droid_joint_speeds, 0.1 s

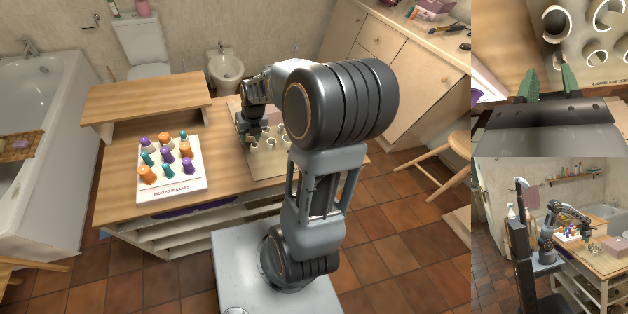R joints -1 13 116 1 51 -1, 450 8 90, -1 1 -100, 3 -100 -1, 41. Torso joints 443. Base. Camera 11 151 620, 56 -12 -82, -20 -98 0

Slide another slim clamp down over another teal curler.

[0.12, 0.03, 0.10, 0.00, -0.13, -0.12, 0.57, 0.000, 0.000, 0.000, 0.00]
